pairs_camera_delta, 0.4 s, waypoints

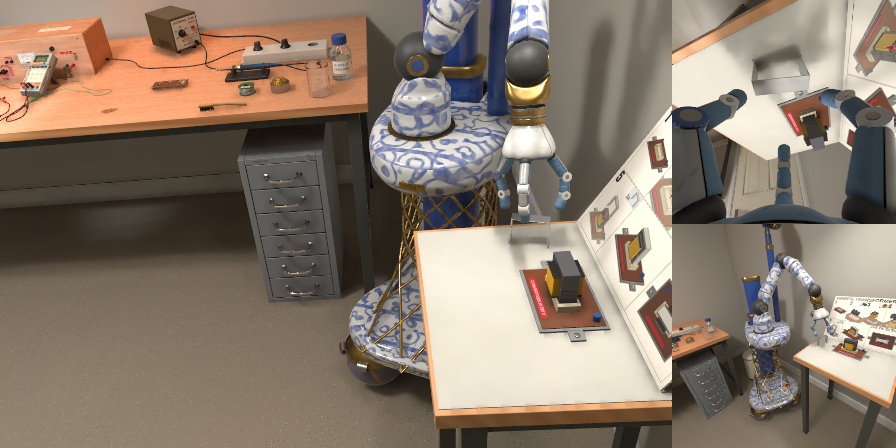R 349 -32 1128, 10 96 27, 57 17 -80, 93, tips 0 -55 147, 47 27 147, -47 27 147. Base. Camera 740, -10 -82 -56

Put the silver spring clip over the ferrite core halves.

position x=+0 y=+2 z=+5 rotation rx=+0.3 ry=-1.1 rz=-0.9 grip=+1 thumb thumb_x=+0 thumb_y=+0 thumb_z=+0 index index_x=+0 index_y=+0 index_z=+0 middle middle_x=-1 middle_y=+0 middle_z=+0 | base forward=+0 left=+0 turn_left=+0.0
